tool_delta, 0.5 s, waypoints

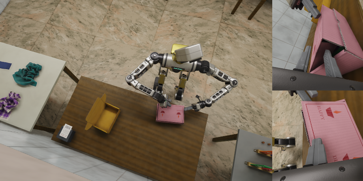R 212 1518 378, 59 78 -20, -19 -10 -98, 0. L 351 1544 346, -96 15 -23, 7 94 34, 30. Base. Camera 2440, -5 94 33, 100 6 0

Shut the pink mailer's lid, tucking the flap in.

R485495519500500500500 L487486451500500500500 B500500500
